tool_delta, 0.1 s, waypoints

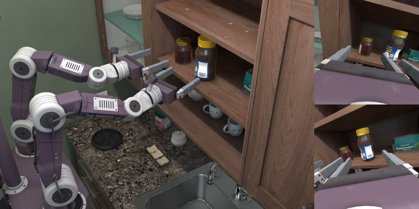R 71 678 1138, 68 0 73, 73 0 -68, 110. L -23 680 1290, 82 1 57, 57 0 -82, 109. Camera 1446, -2 57 82, 100 3 0

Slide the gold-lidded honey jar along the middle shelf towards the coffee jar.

done
